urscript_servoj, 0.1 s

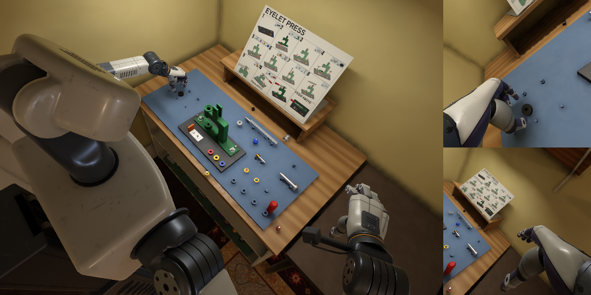R joints -38 69 63 134 86 -61 8, 419 -361 400, 32 12 -94, 88 32 35, 96, tips 15 -12 123, 21 106 124, 4 106 125, -13 107 122, -28 104 102. L joints 13 62 -25 84 59 -42 7, 541 492 62, 0 0 -100, -100 1 0, 25, tips 15 -19 124, 15 -75 126, 6 -43 74, -10 -40 66, -22 -39 59. Torso joints 746. Base. Camera 71 -275 961, 38 36 -86, 74 -67 5
servoj([-0.6592, 1.1974, 1.0943, 2.3425, 1.4994, -1.0684, 0.1422]) # right
rq_move(0) # right
set_thumb([0.015, -0.012, 0.123]) # right
set_index([0.021, 0.106, 0.124]) # right
set_middle([0.004, 0.106, 0.125]) # right
set_ring([-0.013, 0.107, 0.122]) # right
set_little([-0.028, 0.104, 0.102]) # right
servoj([0.2309, 1.0878, -0.4315, 1.4624, 1.0369, -0.7296, 0.1300]) # left
rq_move(187) # left
set_thumb([0.015, -0.019, 0.124]) # left
set_index([0.015, -0.075, 0.126]) # left
set_middle([0.006, -0.043, 0.074]) # left
set_ring([-0.010, -0.040, 0.066]) # left
set_little([-0.022, -0.039, 0.059]) # left
set_torso([0.746])
set_base([0.000, 0.000, 0.0000])

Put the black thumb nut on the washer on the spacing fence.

servoj([0.2305, 1.0729, -0.4368, 1.4482, 1.0261, -0.7192, 0.1261]) # left
set_middle([0.006, -0.044, 0.074]) # left
set_little([-0.021, -0.039, 0.059]) # left
set_base([0.000, 0.000, 0.0005])
